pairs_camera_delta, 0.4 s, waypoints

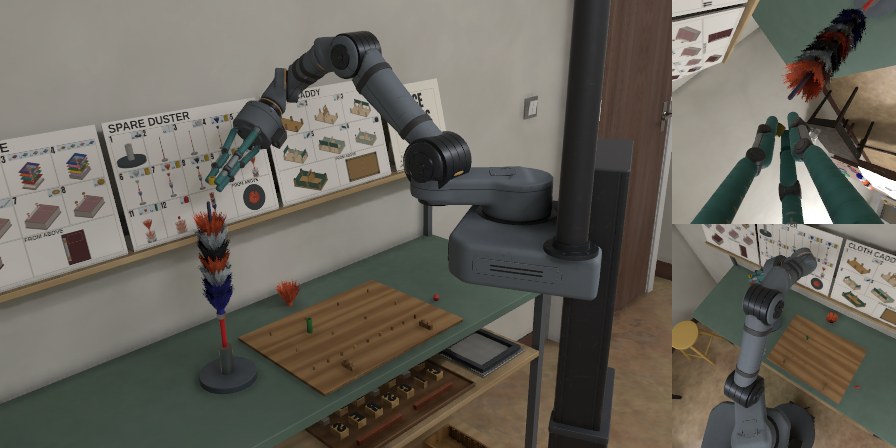R -258 -93 1428, -48 79 -39, 41 59 69, 18. Base. Camera 888, -4 -94 -35

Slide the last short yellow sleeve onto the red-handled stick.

position x=-15 y=-1 z=+3 rotation rx=-0.4 ry=+0.6 rz=+0.4 grip=-2 | base forward=+0 left=+0 turn_left=+0.0
